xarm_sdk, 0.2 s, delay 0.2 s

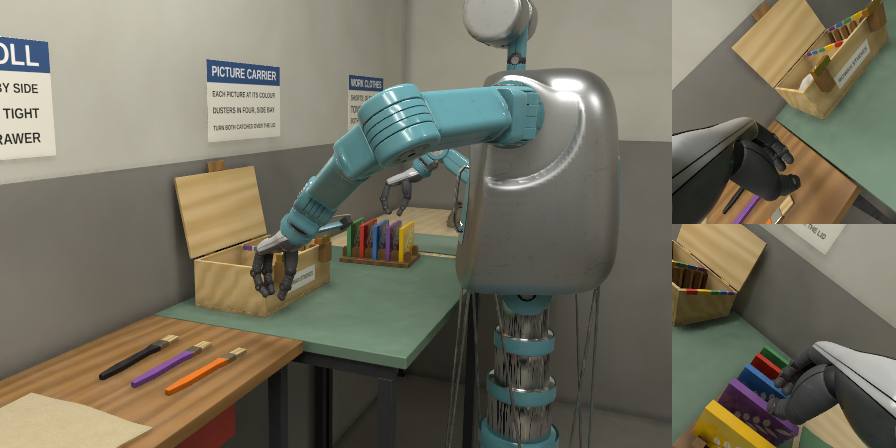R 393 -471 154, 11 13 -99, 99 -6 10, 17, tips 15 31 125, 21 63 126, 4 62 125. L 462 287 111, 6 -3 -100, -94 34 -7, 16, tips 15 -31 124, 21 -63 125, 4 -63 126. Base. Camera -2 1401 465, 29 -94 -18, -96 -30 1
right.set_servo_cartesian([392.9, -470.5, 153.6, 174.1, -7.5, 87.3])
right.set_gripper_position(151)
right.move_thumb(15.5, 30.7, 124.5)
right.move_index(21.4, 63.0, 125.8)
right.move_middle(4.2, 62.5, 125.4)
left.set_servo_cartesian([462.0, 287.0, 111.0, -176.0, -0.1, -110.1])
left.set_gripper_position(146)
left.move_thumb(14.7, -31.2, 124.4)
left.move_index(21.2, -62.6, 125.4)
left.move_middle(4.3, -62.6, 125.5)
base.move(0.0, 0.0, 0.0)

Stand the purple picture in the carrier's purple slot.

right.set_servo_cartesian([393.0, -469.9, 144.5, 174.1, -7.5, 87.3])
right.set_gripper_position(150)
right.move_thumb(15.3, 30.2, 124.3)
left.set_servo_cartesian([462.2, 287.3, 110.7, -176.0, -0.1, -110.1])
left.set_gripper_position(147)
left.move_thumb(14.7, -30.9, 124.4)
left.move_index(21.2, -62.8, 125.4)
left.move_middle(4.3, -62.4, 125.7)
base.move(0.0, -0.1, 0.0)
